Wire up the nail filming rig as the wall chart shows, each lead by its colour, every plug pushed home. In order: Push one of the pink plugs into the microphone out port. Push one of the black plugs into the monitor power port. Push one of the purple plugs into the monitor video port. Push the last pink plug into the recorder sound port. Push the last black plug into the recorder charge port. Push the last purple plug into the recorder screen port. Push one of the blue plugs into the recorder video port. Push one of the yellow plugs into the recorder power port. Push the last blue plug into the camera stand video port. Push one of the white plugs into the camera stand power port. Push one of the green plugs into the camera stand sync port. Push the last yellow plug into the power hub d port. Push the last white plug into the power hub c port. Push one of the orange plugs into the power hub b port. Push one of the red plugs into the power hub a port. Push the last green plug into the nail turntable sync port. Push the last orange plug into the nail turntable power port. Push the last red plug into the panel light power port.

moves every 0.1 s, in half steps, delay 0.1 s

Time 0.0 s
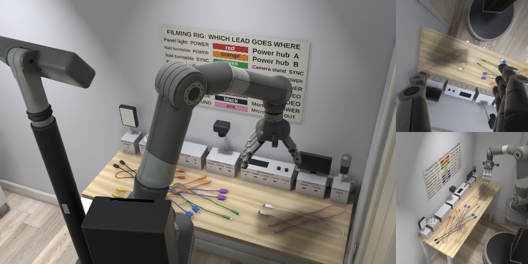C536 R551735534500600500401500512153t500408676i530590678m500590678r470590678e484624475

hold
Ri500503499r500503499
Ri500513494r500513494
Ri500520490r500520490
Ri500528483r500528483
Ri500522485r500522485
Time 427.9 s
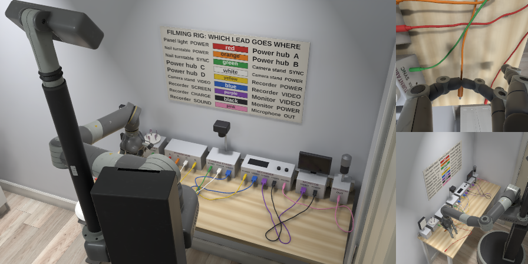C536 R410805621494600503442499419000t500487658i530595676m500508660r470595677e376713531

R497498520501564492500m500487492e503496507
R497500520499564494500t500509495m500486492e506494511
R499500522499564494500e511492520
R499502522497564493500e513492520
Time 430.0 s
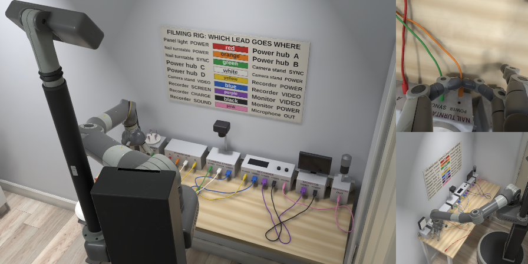C536 R411816639508600495405509529000t500487658i530594677m500508660r470595677e391717549

R506498513
R505502509
R503504507
R503504507
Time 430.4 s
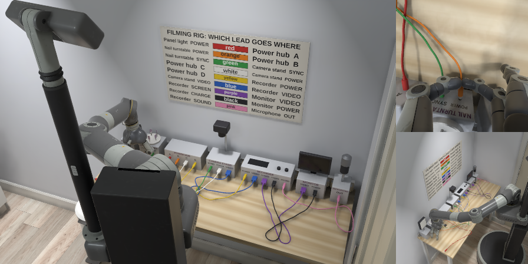C536 R413816641508600495405509529000t500487658i530594677m500508660r470595677e394717552

R503506507
R503504507
R499498506
R499492508t500505497i500501499m500491495
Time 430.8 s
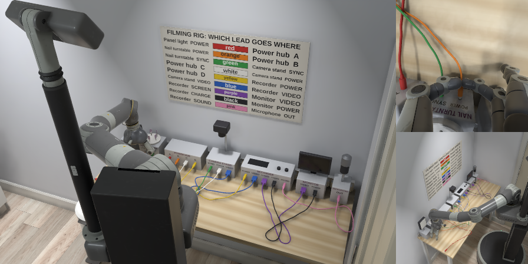C536 R413816642508600495405509529000t500487658i530594677m500508660r470595677e395718553

R498490512t500506496m500490494
R500488514t500507496m500489494
R502490516t500508495m500487492
R505494519t500509494m500486491
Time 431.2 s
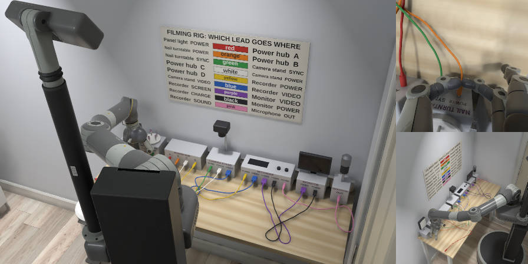C536 R412815643508600495405509529000t500487659i530595676m500508660r470595677e396717554

R507496519t500510494m500485491
R507498519
R507496517
R507496517502502500500
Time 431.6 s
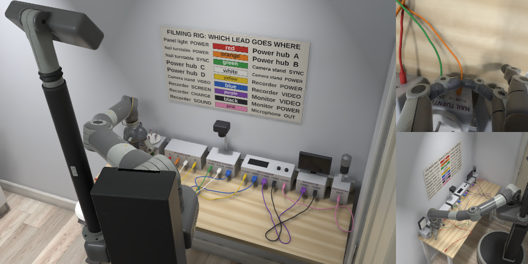C536 R413815645508600495405509529000t500487659i530595676m500508660r470595677e398717555

hold
hold
R505496509t500509494i500503499m500487492r500502498
R502496502t500503496i500514493m500496495r500511494
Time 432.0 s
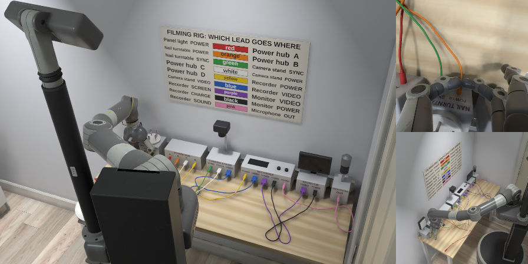C536 R413815645508600495405509529000t500487659i530595676m500508661r470595677e398717555

R500496502t500496499i500522487m500507499r500524485
Rt500493500i500521487m500510500r500517490
R500494502t500492500i500516489m500511501r500512492
R500492500t500493500i500510492m500506501r500512491
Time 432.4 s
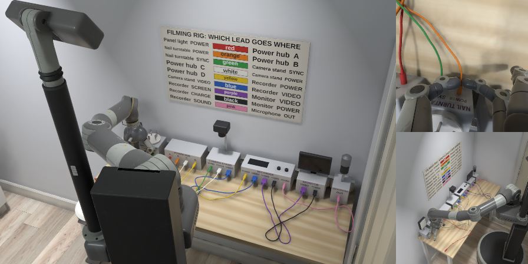C536 R413815645508600495405509530005t500484658i530614665m500512659r470613666e397717554

R497484491i500505495r500510492
R491476482500496502500t500499500
R483468469500486502500t500501500i500503497
R476466458502476500500i500505496e447484449
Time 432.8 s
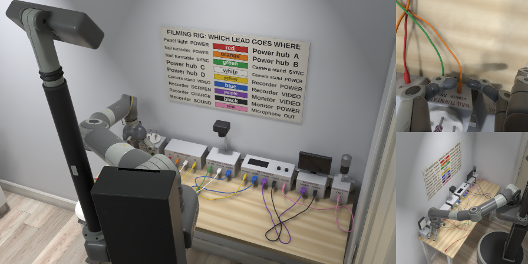C536 R412811643507600496405508529017t500478658i530621660m500518660r470623658e394714552

R467470450504462503500
R460478441504448503500i500503497
R457486437503438505500
R454496434503432507500e449500421
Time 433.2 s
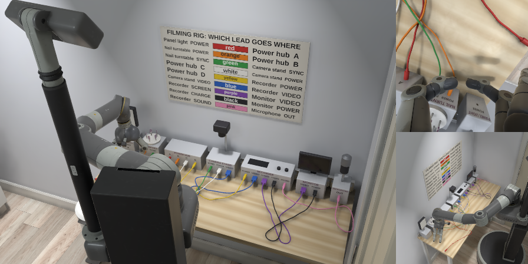C536 R403805630505600501400505494016t500479658i530625657m500518660r470624657e378709534

R453502436503432507500e457510425
R453506436501432506500
R453514436501432508500
R457524439501434508500
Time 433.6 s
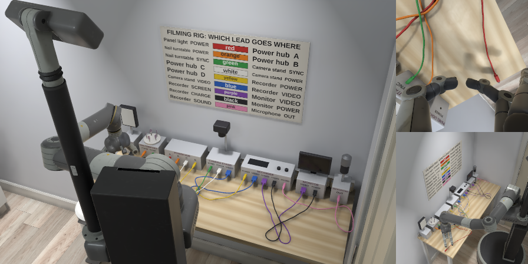C536 R392805616498600505417501444016t500479658i530625657m500518660r470624657e369711519

R462530446499442506500e486518461
R468532457497452506500e491522468
R478524470497466504500e495518479
R486514484499480504500
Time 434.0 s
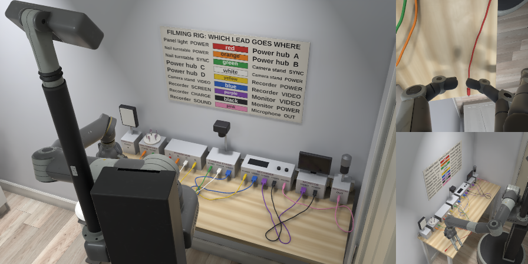C536 R384812605492600502447498415016t500479658i530625657m500518660r470624657e367715511

R493508491
R499504496498498502500
hold
R500500500500500500500
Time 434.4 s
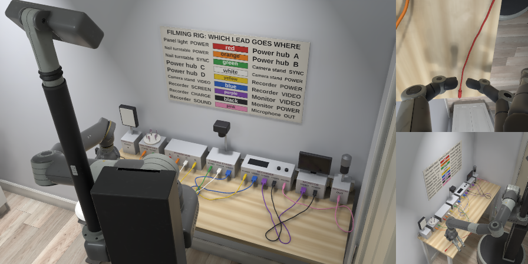C536 R383813604490600501452496412016t500479658i530625657m500518660r470624657e367715511

hold
hold
hold
R487506506
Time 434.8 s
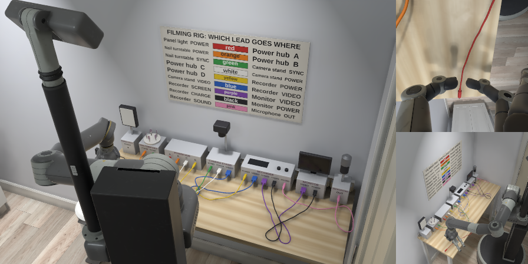C536 R383813603490600501452497412016t500479658i530625657m500518660r470624657e367715511

R472516514
R454526523
R445530530500502500500e511524522
R449532527
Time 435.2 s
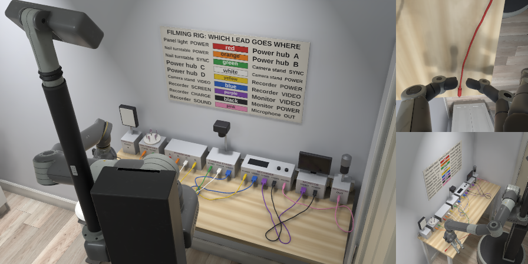C536 R375817607491600501452496412016t500479658i530625657m500518660r470624657e369719515

R462532521
R478526511
R493520503t500504500m500496500
Rt500505500m500495500
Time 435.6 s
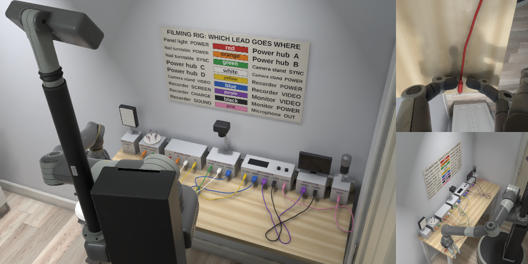C536 R368823611491600501451496413016t500479658i530625657m500518660r470624657e370722517

R500502500m500495500
Rt500504500m500495500
Rt500503500m500495500
Rt500503500m500495500
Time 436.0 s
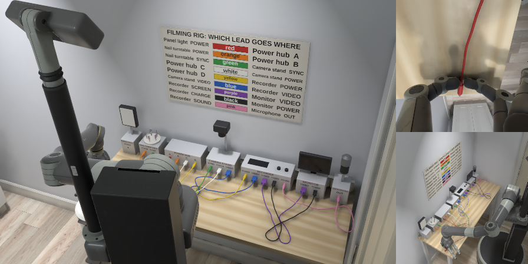C536 R368825611491600501451497413006t500484658i530625657m500513660r470624657e370723517

Rt500504500m500495500
Rt500501499i500499501m500496498r500499501
R500500500t500503499i500495504m500494497r500496504
R500496500t500503498i500493506r500494505
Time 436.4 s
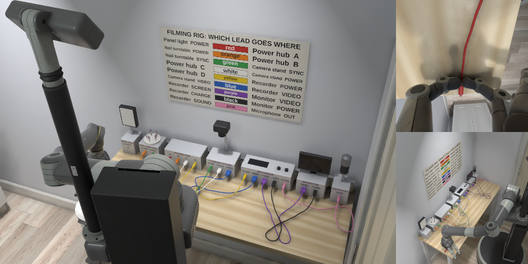C536 R368824611491600501452497413000t500486658i530625657m500510661r470624657e370723517

R500490500i500493506r500493506
R500478500i500494505
R502468500i500493505r500493505
R502462500i500494504
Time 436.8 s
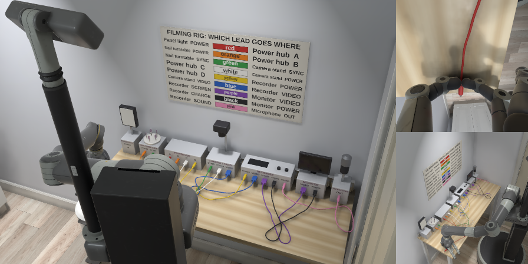C536 R368822611491600501452496413000t500486658i530617663m500509660r470618663e370721517

R500460500i500494504r500494504e495480493
R500468500i500494504r500493504e497488495
R500484500
R500494500
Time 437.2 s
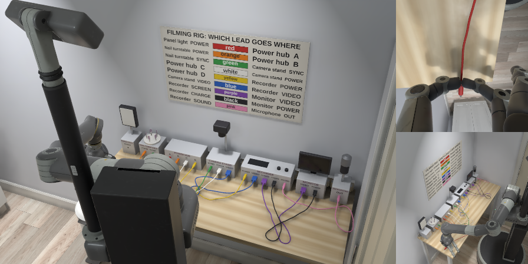C536 R368814611490600501451497413000t500486658i530610668m500509660r470610668e369717516

Ri500497501r500498502
hold
hold
R503488505500506500500
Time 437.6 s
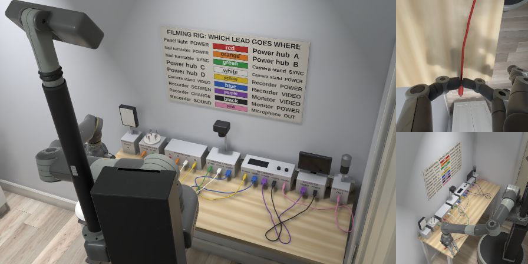C536 R368813611491600501452496413000t500486658i530605671m500509660r470607670e369716516

R507476509500514498500
R511466520500524498500
R518466529498536498500
R524472540499550496500i500502500r500501499
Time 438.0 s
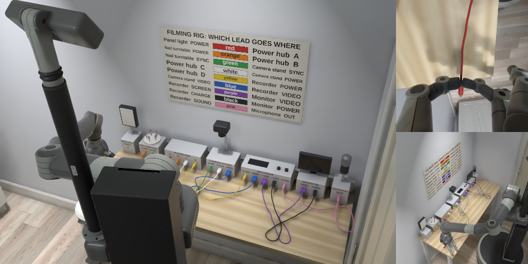C536 R369809614492600502442497418000t500486658i530605670m500509660r470606671e369713517

R529480547497560493500i500503499r500502498e518490539
R529490551497562493500i500504498r500504497e523500546
R531498551497564495500i500503498r500504497
R531500551497566495500i500504497r500504497
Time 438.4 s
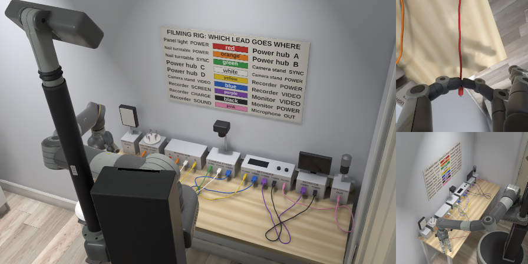C536 R376805625498600503411499455000t500486658i530609669m500509660r470608669e375710529

R530500553497564495500r500504498
R530510553496564497500i500503498
R531520551496560499500r500502499
R529530549496550499500
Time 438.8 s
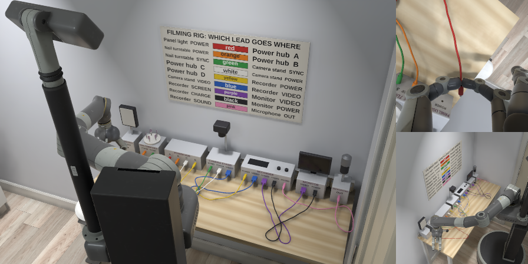C536 R382805635501600500400501498000t500486658i530612667m500509660r470613666e382710540

R524536544498538500500
R519534537500524500500
R514526530500512502500
R509516520
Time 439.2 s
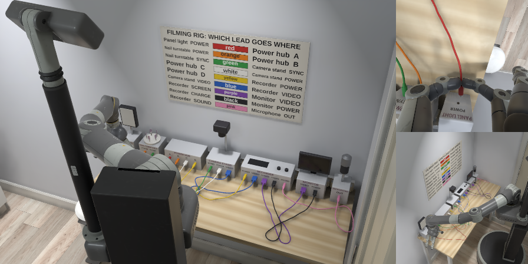C536 R388813645502600497404502528000t500486658i530613666m500509660r470613666e394715552

R506510511
R501504506
Ri500498502r500497502
Ri500495503r500495503
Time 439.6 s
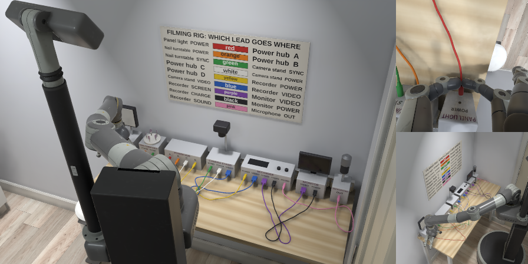C536 R389815648501600497405502530000t500486658i530613666m500509660r470613666e399718556

Rr500495503
Ri500497501r500495503
Ri500497502
R500498500
R502494502
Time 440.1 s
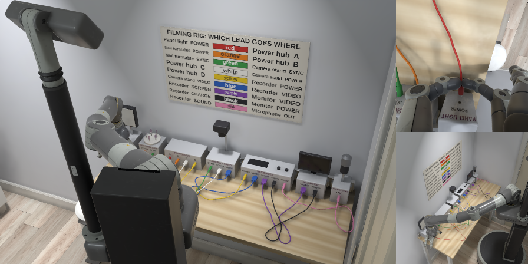C536 R389815648501600497404501530000t500486658i530608669m500509660r470607670e399718556

R503488507
R503490509
R503496507
R503502507
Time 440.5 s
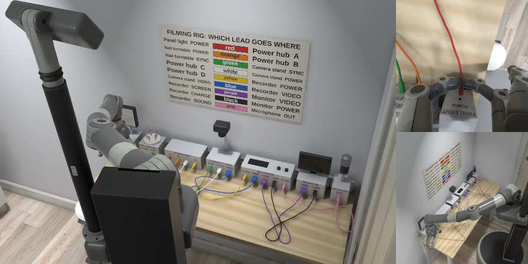C536 R389814649501600497404501529000t500486658i530606671m500509660r470607670e400717557

R505502507
R505504507
R501504506
R501506506
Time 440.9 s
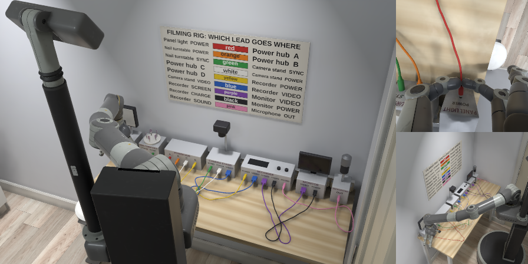C536 R390814651501600497404502530000t500486658i530606671m500509660r470607670e403718559

R503504507
R501502506
R497498508
R498496512
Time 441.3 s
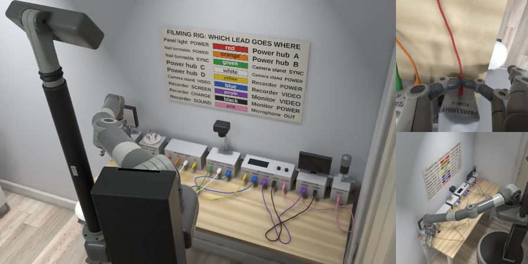C536 R390815652501600497404502530000t500486658i530606671m500509660r470607670e406719560

R500494514m500495497
R503494517i500502499r500501499
R505496517i500503498r500502499
R511498520i500504497r500504498
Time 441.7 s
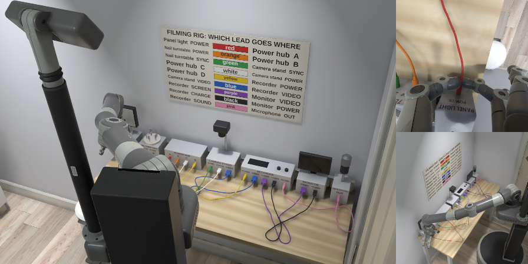C536 R389815654501600496404502529000t500485659i530607670m500508660r470607670e411721563

R513498520t500505497m500495498r500504498
Rt500506497m500493497r500502499
Rm500491495r500499500
Rt500507495i500499501m500489494r500498501
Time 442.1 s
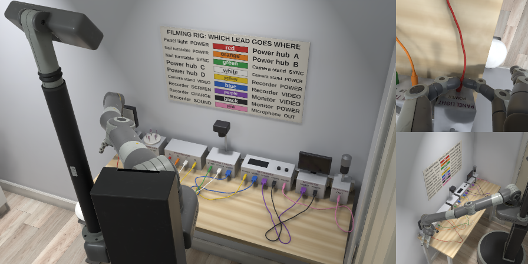C536 R390815656501600497404502529004t500484660i530610668m500511661r470611668e416722566

Rt500508495i500497502m500489494r500497502
R500498502
Rt500507496i500497502m500491495r500497501
Rt500502499i500501500m500497499r500500499
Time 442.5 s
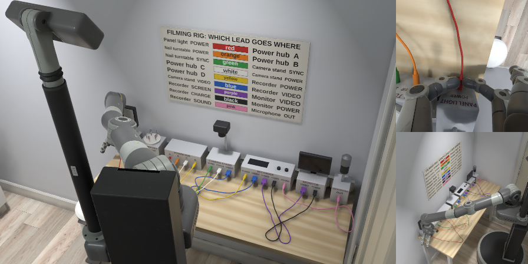C536 R391815656501600497405502530004t500484660i530608669m500510661r470608669e416722566

Rt500499500i500502499m500501500r500502499
Rt500498500m500502500
Rt500496500i500501499m500504500
Rt500495500m500505500
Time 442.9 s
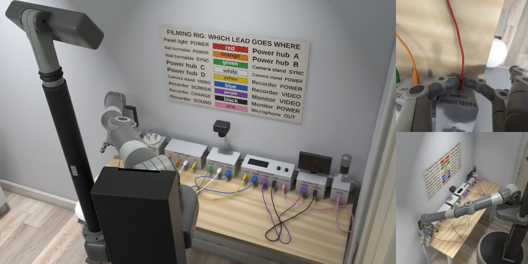C536 R391814656501600497405501530005t500483660i530609669m500511661r470609669e416722566

Rt500492499i500508495m500510499r500507495
Rt500495499i500511492m500508499r500511492
Rt500497498i500511491r500512491
Rt500500499i500505496r500509493
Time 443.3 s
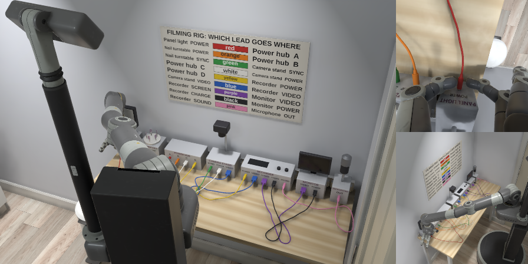C536 R391814656501600497404501530021t500476659i530618663m500521660r470617663e417722566

Ri500506494
Ri500507494r500503497
Ri500505496
Ri500505496
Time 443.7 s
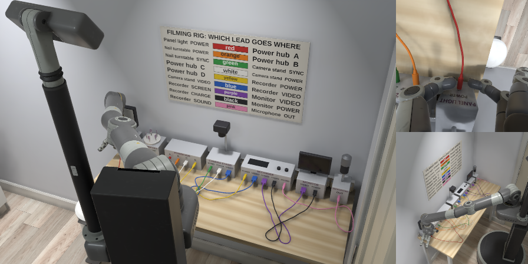C536 R391814656501600497404501529023t500476658i530620661m500522660r470623658e416722566

Rr500504497
R500498498
R499498494r500503497
R494494487i500502498r500501499
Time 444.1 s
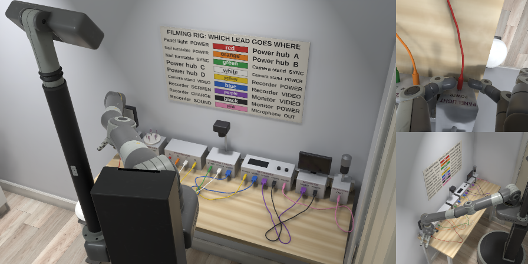C536 R391814656501600497404501530022t500476658i530623658m500522660r470624658e416722566

R491488480502500498500
R490480476507502497500
R488474472511502496500e410476438
R488474470518502491500
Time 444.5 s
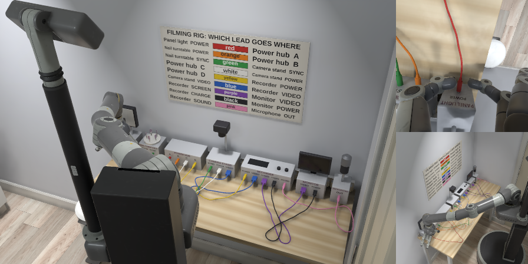C536 R389811652501600500405501530022t500476658i530623659m500522660r470625656e397716555

R488476470524504488500
R492480474522504489500
R495488483516502490500t500502500i500502498m500498500
R499496492509500493500t500502499m500497498r500499501
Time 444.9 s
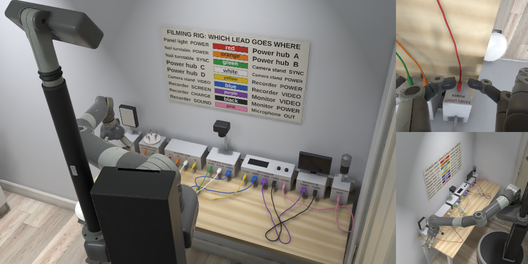C536 R387807647507599514406502533022t500476658i530623659m500522660r470625657e383715541

Rt500501500m500499500
Rt500501499i500502498m500497498
Rt500505498i500499501m500492497r500495505
Rt500500501i500499500m500500501r500498502
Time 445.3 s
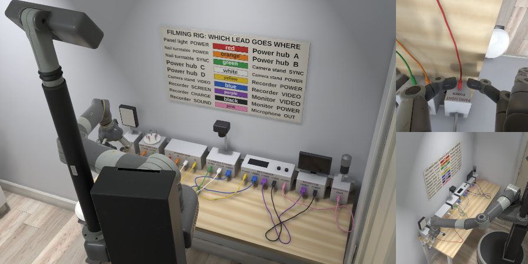C536 R387806646510598518406503533019t500478658i530622660m500520660r470624657e380715537

Rt500501500i500503497m500499500r500501499
Rt500500501i500505495m500503502
Ri500503497m500501501
Ri500503497r500503497
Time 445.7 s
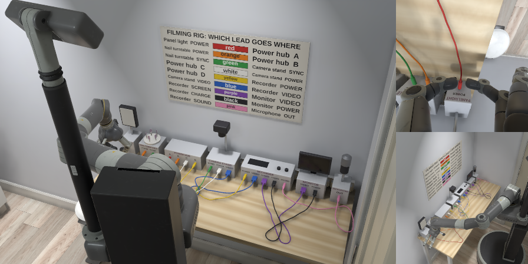C536 R387806646510598518406504533015t500479658i530620661m500517659r470622659e380716537

R501504504
R506510513i500503497r500504496
R511520522i500503497
R514528528
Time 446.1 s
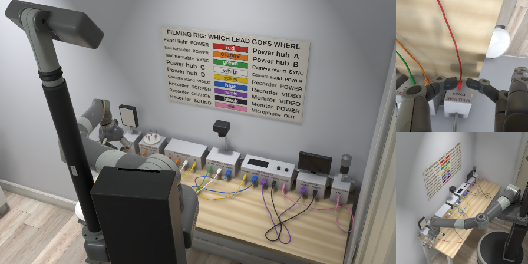C536 R387807647510598518406504533015t500480658i530617663m500518660r470622660e382716538

R510530524502500500500i500505496r500504496
R506526515r500503497
R503520507
R501516504i500505496
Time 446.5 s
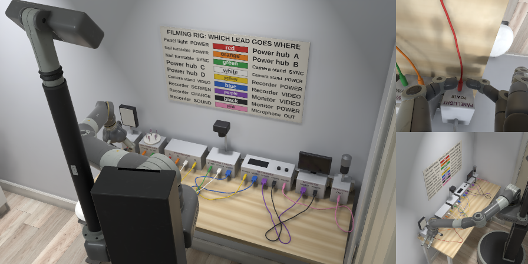C536 R389813652510598518406504533015t500480658i530619662m500518660r470622660e387720544

Ri500504496
R500502500
Ri500504496r500503497
Rt500502500i500504496m500498500r500504497
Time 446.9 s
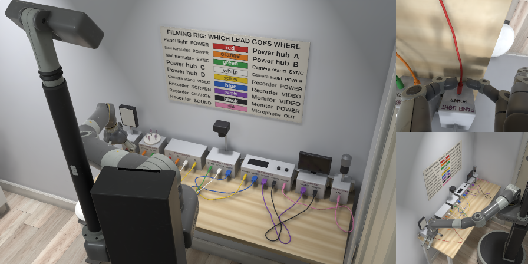C536 R389815653510598519406503533015t500480658i530621660m500518660r470621660e388722544

Rt500505500i500504496m500495500
hold
Rt500504500m500495500
Rt500504500m500495500
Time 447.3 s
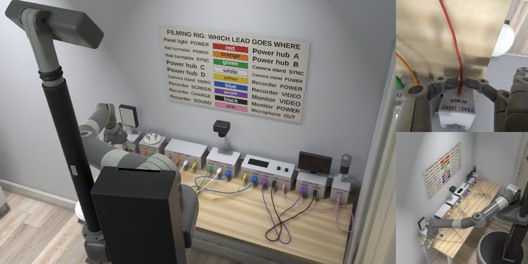C536 R389816652510598519406503533008t500483658i530620661m500515660r470624658e387722544

Rm500495500
Rt500504500m500495500
Rt500504500m500496500
Rt500501499m500498499
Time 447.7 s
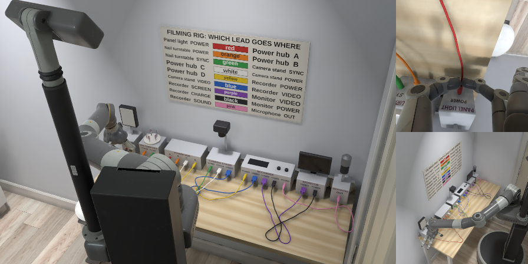C536 R389816652510598519406503533000t500486658i530620661m500509660r470625657e387722544

R500496500t500505497i500502498m500492495r500496504
R500494500t500508495i500498501m500486492r500493506
R502494502t500510494i500495504m500484490r500493506
R501496506i500494504r500492506
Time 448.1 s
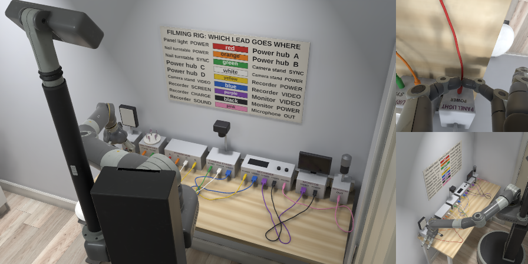C536 R389815652510598519406503533000t500486659i530616665m500509661r470620661e387721544

R505498509i500496503r500492506
R508498513i500498502r500492506
R510498516m500485491r500492505
R513498518i500500499r500492505
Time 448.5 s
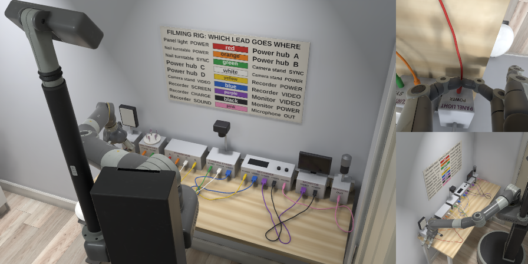C536 R389815653510598518406503533000t500487659i530608670m500508660r470612667e388721545

R515498521i500498501r500493504
R517496523i500495503r500492504
R513496518i500493504
Rr500494503
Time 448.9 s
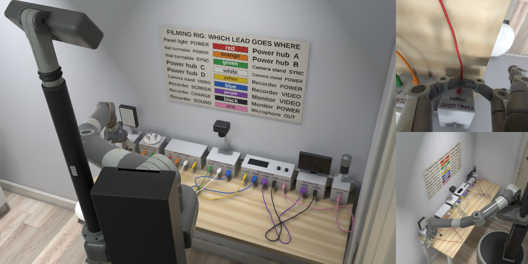C536 R390815654510598518406504533000t500486659i530606671m500508660r470602673e390721547

Rr500494503
Ri500497502
Ri500497501
R508494511t500508494i500501499m500489493r500503498
